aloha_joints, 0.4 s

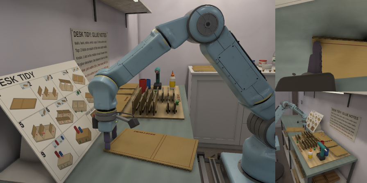R joints -13 33 0 94 -12 61 -9, 581 129 879, 0 7 -100, 5 -100 -7, 72. Torso joints 404. Base. Camera 374 657 1205, 19 -95 -26, -98 -19 -3
[-0.220, 0.576, -0.002, 1.644, -0.204, 1.067, -0.165, 1.00, 0.404, 0.000, 0.000, 0.000]

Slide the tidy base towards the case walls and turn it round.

[-0.202, 0.574, -0.079, 1.666, -0.150, 1.036, 0.002, 1.00, 0.404, 0.000, 0.000, 0.000]
